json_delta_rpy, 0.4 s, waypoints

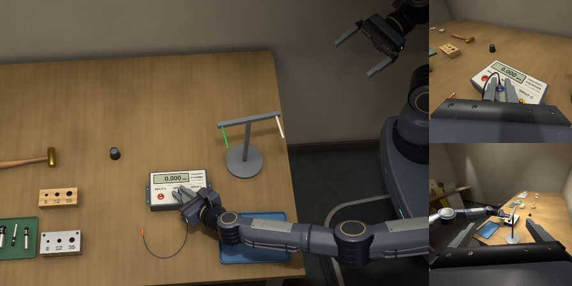R 280 -270 1192, 89 40 -22, 41 -91 1, 110. L 775 -134 866, 49 -76 -43, -86 -49 -13, 17. Camera 830 564 2423, -10 -47 -88, -98 20 1

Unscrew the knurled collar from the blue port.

{"right": {"position": {"x": -0.1, "y": 0.3, "z": 0.1}, "rotation": {"roll": 0.0, "pitch": -0.1, "yaw": 0.0}}, "left": {"position": {"x": 0.5, "y": 0.2, "z": 0.1}, "rotation": {"roll": -0.2, "pitch": 0.1, "yaw": -0.2}, "grip": 0.00}}
